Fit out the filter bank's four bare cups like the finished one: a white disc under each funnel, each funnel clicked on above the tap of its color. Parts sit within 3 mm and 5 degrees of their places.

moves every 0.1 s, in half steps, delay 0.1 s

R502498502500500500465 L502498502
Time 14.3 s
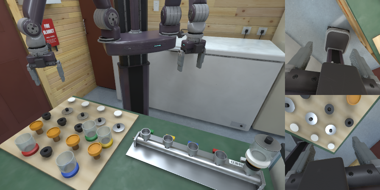C534 R393583400500600500406500467094e420470432 L556575417501600500406501467094e548462458

R498496504500504500500
R491494507500512500500
R477488510498524500500
R465484515498538500500
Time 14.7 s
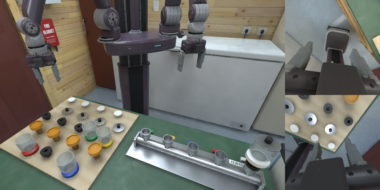C534 R390582401500600500403500476059e419470433 L556575417501600500406501467094e548462458

R454482518498548500500
R448480522496554500500
R444478521496558502500
R444476521498560502500
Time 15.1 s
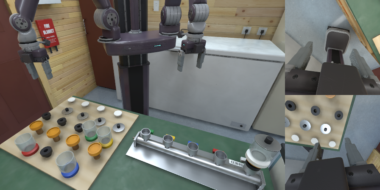C534 R381578404500600497400500509059e416469436 L556575417501600500406501467094e548462458

R444478521498560502500
R442476521498558502500
R444478523498558502500
R444476523498558502500
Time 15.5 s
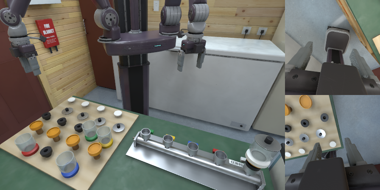C534 R367573409498600496417501555059e411469440 L556575417501600500406501467094e548462458

R444476523498558504500
R444476523498558504500
R444478523498558504500
R444480523498558504500
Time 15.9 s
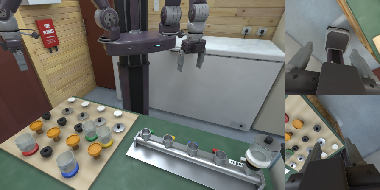C534 R355569414495600496448501585059e406470443 L556575417501600500406501467094e548462458

R446480521500556504500
R450480522500552504500
R462484519500542502500
R475488512500528502500
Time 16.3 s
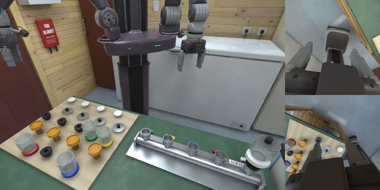C534 R345565418492600498480501598059e403471444 L556575417501600500406501467094e548462458

R487494507500514502500 L502500502
hold
hold
hold
hold
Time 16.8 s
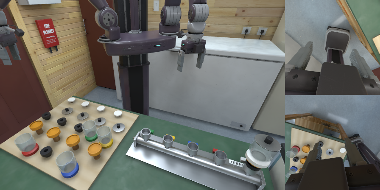C534 R342565419491600498489501599059e402472445 L556575417501600500406501467094e548462457

hold
R504496502
hold
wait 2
B501501501
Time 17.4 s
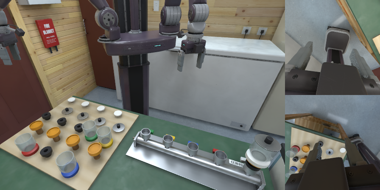C534 R343564419491600498489501599059e402472445 L556575417501600500406501467094e548462457

B505506504
B512515509
B519526515
B526535521
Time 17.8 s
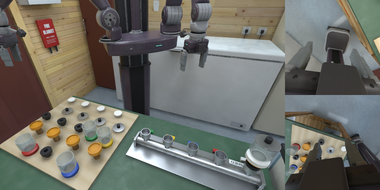C534 R350565413491600498486501599059e411471441 L564574417501600499407501464094e556462457

B532543526
B536549529
B538552531
B538552532
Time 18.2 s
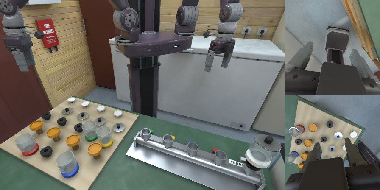C534 R379564397491600498479501598059e431471431 L591575416501600500409501458094e576462456

B537550530
R498498504 B534546528
B530540524
B524532519
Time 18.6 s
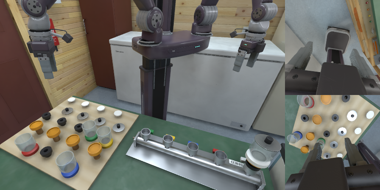C534 R413564380491600497471500596059e462472418 L623575418501600500413501450094e604462456

B517522514
B509511508
hold
hold
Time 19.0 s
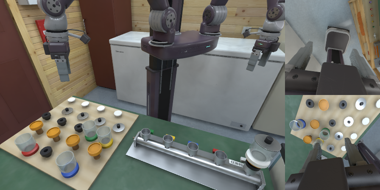C534 R427564375491600496468500595059e478472414 L636575420500600500415500447094e618461457

hold
hold
hold
hold
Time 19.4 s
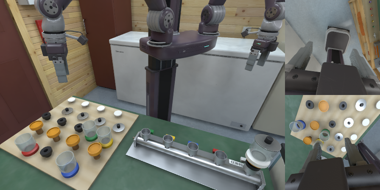C534 R426564375491600497468501595059e478472413 L634575419501600500415501447094e618462457

hold
hold
L500500502
R502504502e500508500 L502506502e500508500
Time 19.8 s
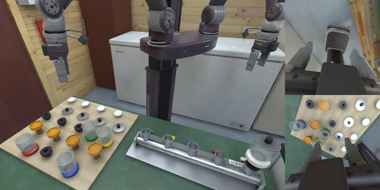C534 R425564375491600497468501595059e478472413 L634575419501600500415501447094e618462457

R504516502e500520500 L502518502e500518500
R504530502e500532500 L502530502e500532502
R500540502e498542500 L502542502e500542500
R500550502e496548498 L500552502e502548496
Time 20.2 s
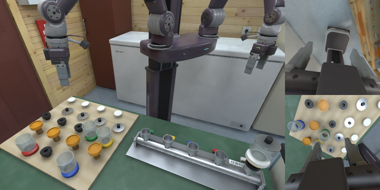C534 R426569375491600496468501595059e478475413 L635580419501600500415501447094e618465457

R500552502e496548498 L500552502e503548494
R502546502e498546498 L502546502e500544496
R502540502e500544500 L502542502e500542500
R502538502e500542500 L502540504e500542502
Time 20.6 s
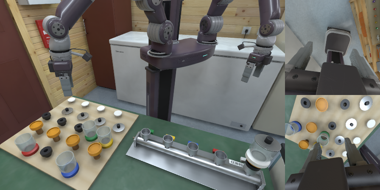C534 R426580375491600497468500595059e477486413 L635591419501600500415501447094e618476456

R502540502e500542500 L502540502e500542500
R502538502e500542500 L500538502e500540500
R502536502e500542500 L500538502e498540500
R500536502e500540500 L502540502e500542502
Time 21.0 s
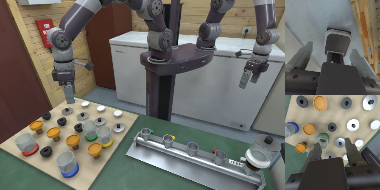C534 R426589375491600497468501595059e477494413 L634599419501600500415501447094e618484456

R500540502e498542500 L502542502e500544500
R502540504e500544500 L500540502e500542500
R502540502e500544500 L500540502e500542500
R502540502e500542500 L502542502e500542500
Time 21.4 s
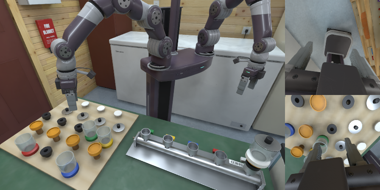C534 R426598375491600497468501595059e477503413 L634608419501600500415501447094e618493456

R502536502e500540500 L502538502e500540502
R500526502e502536502 L502526502e495534508
R500512502e502522502 L500512502e495520508
hold
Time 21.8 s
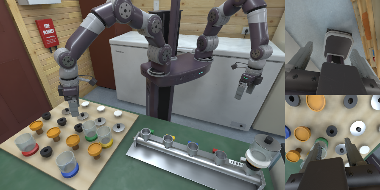C534 R426605375491600497468500595059e478512413 L635615419501600500415501447094e618502457

hold
hold
hold
R500500502
R500514500 L502500502
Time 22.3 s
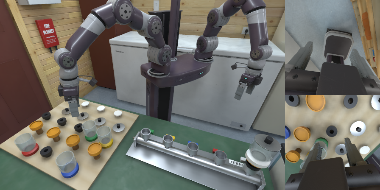C534 R426605375491600497468501595059e478513413 L634615419501600500415501447094e618502457

R498532500
R496552498
R494562497
R494566495
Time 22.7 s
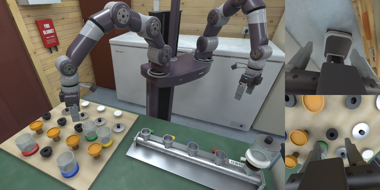C534 R425615374492600497468500595059e474518411 L635616419501600500415501447094e618502457

R494564497
R496554500
R498542502
R498524502
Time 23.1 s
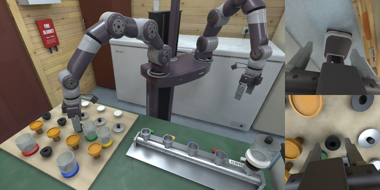C534 R423627373492600497468500595059e471525408 L635616419501600500415501447094e618502457

R500510502
hold
hold
hold
R502500500500500500460
